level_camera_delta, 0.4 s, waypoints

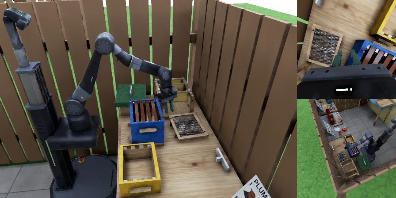R 105 727 1058, 12 97 -19, -83 0 -56, 30. Base. Camera 948, -1 52 85, 100 3 0

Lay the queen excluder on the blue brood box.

R565612457527458510521 B500500500
